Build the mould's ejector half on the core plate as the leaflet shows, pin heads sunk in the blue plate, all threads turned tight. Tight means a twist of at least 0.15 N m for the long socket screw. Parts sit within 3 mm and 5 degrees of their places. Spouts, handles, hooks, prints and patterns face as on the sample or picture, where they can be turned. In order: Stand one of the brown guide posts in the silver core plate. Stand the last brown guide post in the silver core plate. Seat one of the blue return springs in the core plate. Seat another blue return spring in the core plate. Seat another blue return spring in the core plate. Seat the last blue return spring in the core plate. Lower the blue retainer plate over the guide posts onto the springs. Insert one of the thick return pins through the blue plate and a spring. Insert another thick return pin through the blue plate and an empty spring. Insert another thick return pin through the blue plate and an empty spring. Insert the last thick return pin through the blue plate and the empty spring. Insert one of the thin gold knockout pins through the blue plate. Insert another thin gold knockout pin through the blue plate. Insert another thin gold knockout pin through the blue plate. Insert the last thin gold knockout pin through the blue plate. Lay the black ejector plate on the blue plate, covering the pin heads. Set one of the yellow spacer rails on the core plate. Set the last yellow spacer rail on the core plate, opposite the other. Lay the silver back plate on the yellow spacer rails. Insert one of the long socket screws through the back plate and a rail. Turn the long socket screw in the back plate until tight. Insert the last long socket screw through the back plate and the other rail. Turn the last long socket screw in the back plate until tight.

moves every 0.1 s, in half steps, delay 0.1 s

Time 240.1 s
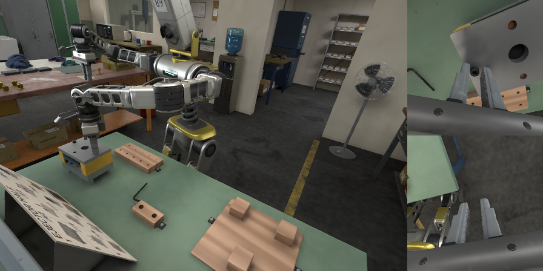C529 R362579514500600500418500558017e374555578 L409617414500600500440500580018e478551397

L500500500500386500500e500496500
L500500500500386500500
L500500500500386500500e499488502
L500500500500386500500
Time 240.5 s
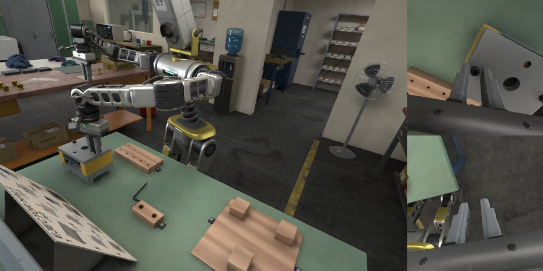C529 R362579514500600500418500558017e374555578 L409617414500600500400500509018e478550397

L500498500500392500500
L500500500500432500500
L500500500500474500500
hold
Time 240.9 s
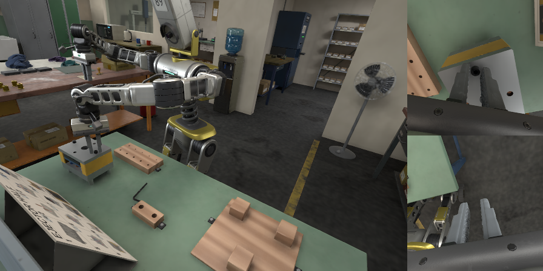C529 R362579514500600500418500558017e374555578 L409617414500600500413500450018e478550397

hold
L500500500500454500500
L500500500500422500482e499490502
L500500500500480500500
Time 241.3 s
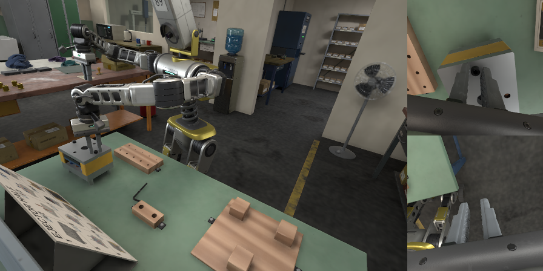C529 R362579514500600500418500558017e374555578 L409617414500600500426500432018e478549397

L500500500500564500500
L500500500500606500500
L500500500500614500500e500504500
L500500500500614500500
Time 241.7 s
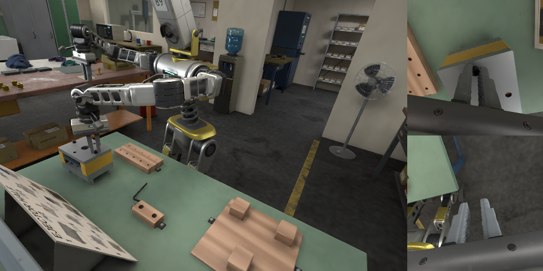C529 R362579514500600500418500558017e374555578 L409617414500600500402500480011e478550397

L500500500500614500500
L500500500500614500500e500502500
L500500500500614500500
L500500500500614500500
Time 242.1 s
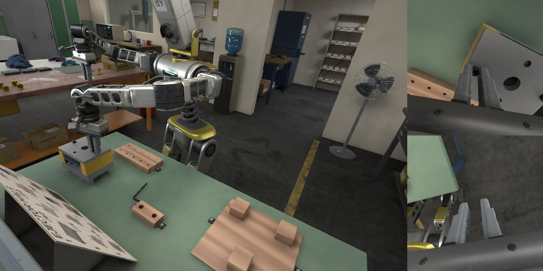C529 R362579514500600500418500558017e374555578 L409617414500600500413500550011e478551397

L500500500500614500500
L499500502500616500500e500502500
L499500502500616500500
L499500502500614500500
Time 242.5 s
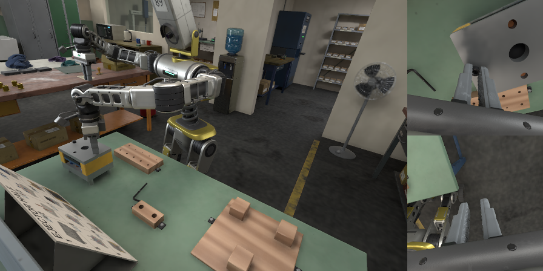C529 R362579514500600500418500558017e374555578 L409617414500600500479500598011e478552396

L499500502500614500500e500502500
L499500502500614500500
L499500502500614500500
L499500502500614500500e500502500
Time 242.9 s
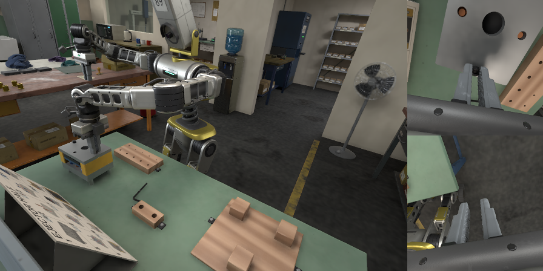C529 R362579514500600500418500558017e374555578 L409617414500600500558500581011e478553396

L499500502500614500500
L499500502500616500500
L499500502500616500500e500500500
L499500502501614498500
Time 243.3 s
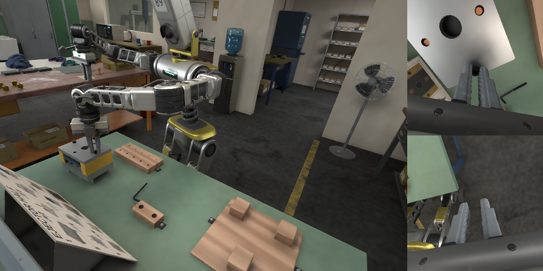C529 R362579514500600500418500558017e374555578 L409617414500600499599500511011e478554396

L499500502501614498500
L499500502500614500500
L499500502500614500500e503498499
L499500502500614500500
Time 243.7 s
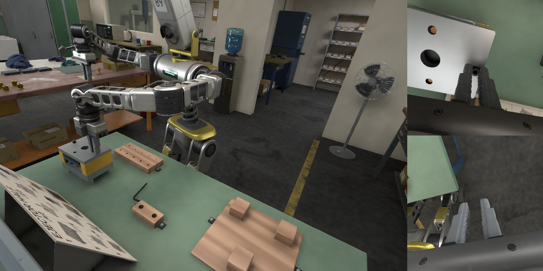C529 R362579514500600500418500558017e374555578 L409617414500600499575500434011e478554396

L499500502500600500510
L499500502500522500507
L502502501500438500500e500498500
L503500499500394500500
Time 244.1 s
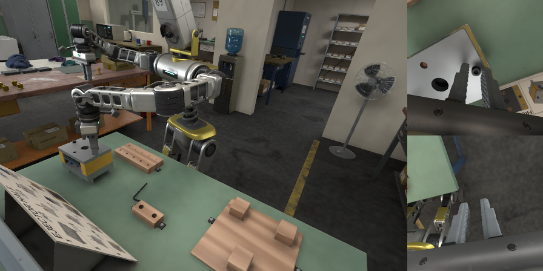C529 R362579514500600500418500558017e374555578 L408617414500600500545500410018e478554396

L501500498500386500500
L498500499500386500500e499494502
L500500500500386500500
L500498500500386500500
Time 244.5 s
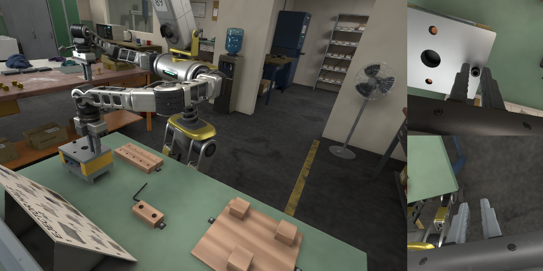C529 R362579514500600500418500558017e373556577 L409617414500600499596500472018e478554396

L500500500500386500500
L501502498500384500500e500494500
L500500500500384500500
L500500500500386500500
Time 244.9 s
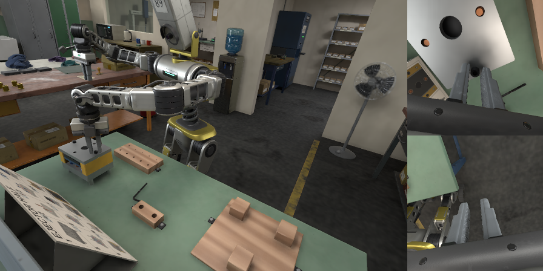C529 R362579514500600500418500558017e374555578 L409617414500600500585500552018e478553396

L500502500500386500500e500498500
L500500500500386500500
L500500500500386500500e499490502
L500500500500386500500
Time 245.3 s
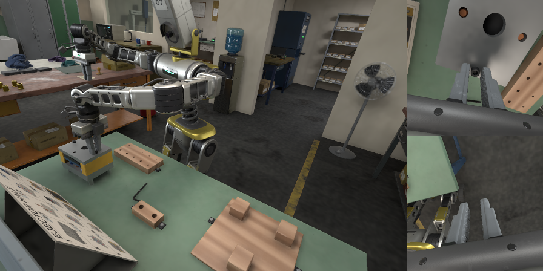C529 R362579514500600500418500558017e374555578 L409617414500600500519500598018e478552397

L500498500500386500500
L500498500500386500500
L500500500500386500500e500496500
L500500500500386500500
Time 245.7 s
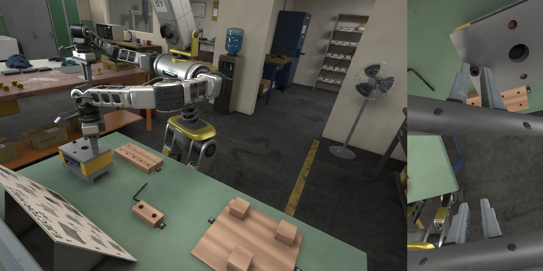C529 R362579514500600500418500558017e374555578 L409617414500600500440500580018e478552397

L500500500500394500500
L500502500500432500500e499492502
L500500500500474500500
hold
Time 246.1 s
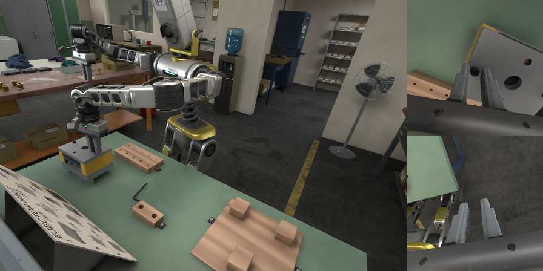C529 R362579514500600500418500558017e374555578 L409617414500600500405500531018e478550397

L500500500500500500500
L500500500500492500500
L500500500500454500500
L500500500500412500500
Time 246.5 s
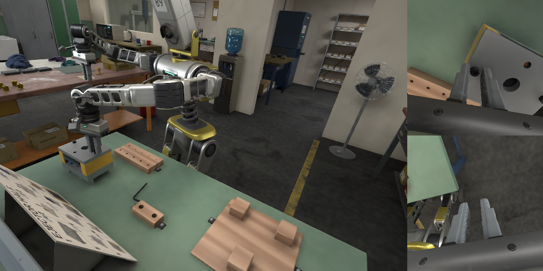C529 R362579514500600500418500558017e374555578 L409617414500600500403500524018e478550397

L500500500500390500500
L500500500500386500500e500494500
L500500500500386500500
L500500500500402500482
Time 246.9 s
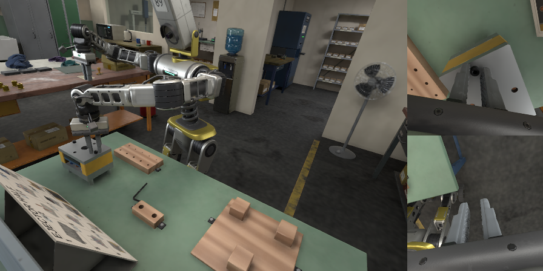C529 R362579514500600500418500558017e374555578 L409617414500600500414500449018e478550397

L500502500500478500500e499494502
L500500500500562500500
L500500500500606500500
L500500500500614500500
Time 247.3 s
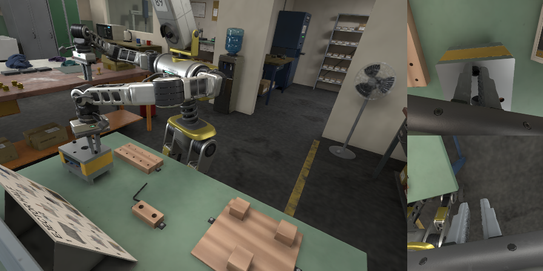C529 R362579514500600500418500558017e374555578 L409617414500600500413500450011e478550397

L500500500499614502500e501506498
L500500500500614500500
L500500500500614500500
L500500500500614500500e503502499
